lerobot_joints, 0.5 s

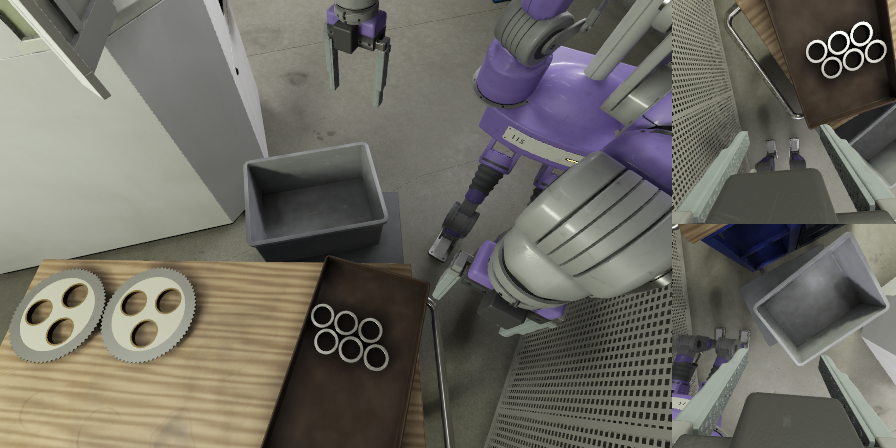R joints 32 -1 91 5 82 -32, 335 -392 1000, 0 0 -100, 0 -100 0, 80. L joints -22 52 62 -4 81 22, 590 -64 977, 0 0 -100, 0 -100 0, 80. Torso joints 249. Camera 753 -148 1402, -37 -28 -89, -53 85 -5
{"right_j1.pos": 31.7, "right_j2.pos": -1.2, "right_j3.pos": 90.5, "right_j4.pos": 5.0, "right_j5.pos": 82.0, "right_j6.pos": -32.1, "right_grip.pos": 100, "left_j1.pos": -21.7, "left_j2.pos": 51.8, "left_j3.pos": 62.4, "left_j4.pos": -3.5, "left_j5.pos": 81.3, "left_j6.pos": 22.0, "left_grip.pos": 100, "t1.pos": 248.9}

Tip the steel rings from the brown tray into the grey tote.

{"right_j1.pos": 27.5, "right_j2.pos": -2.2, "right_j3.pos": 91.4, "right_j4.pos": 6.5, "right_j5.pos": 78.7, "right_j6.pos": -29.5, "right_grip.pos": 41, "left_j1.pos": -19.2, "left_j2.pos": 47.2, "left_j3.pos": 64.8, "left_j4.pos": -3.1, "left_j5.pos": 81.1, "left_j6.pos": 19.5, "left_grip.pos": 100, "t1.pos": 248.9}
